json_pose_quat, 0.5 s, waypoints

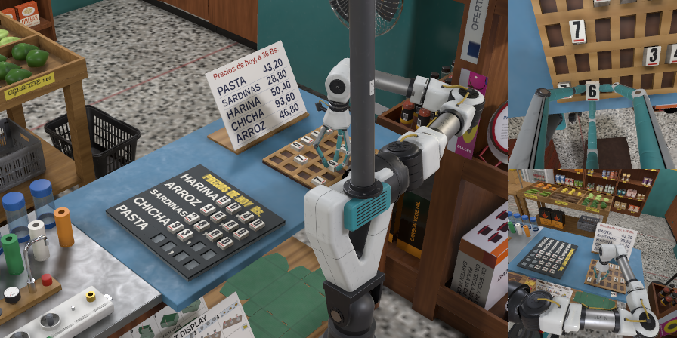R 431 -391 57, 0 0 -100, -54 -84 0, 29, tips 0 -21 200, 18 11 200, -18 10 200. Base. Camera -830 1106 1383, 60 -56 -57, -67 -74 1
{"arm": {"position": [0.431, -0.391, 0.057], "rotation": [0.001, -0.959, 0.283, -0.002], "gripper": 0.029, "thumb": [0.000, -0.021, 0.200], "index": [0.018, 0.011, 0.200], "middle": [-0.018, 0.010, 0.200]}, "base": [0.000, 0.000, 0.000]}

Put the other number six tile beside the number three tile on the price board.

{"arm": {"position": [0.437, -0.175, 0.059], "rotation": [0.000, -0.829, 0.559, 0.003], "gripper": 0.014, "thumb": [0.000, -0.014, 0.199], "index": [0.008, 0.002, 0.196], "middle": [-0.010, 0.006, 0.198]}}
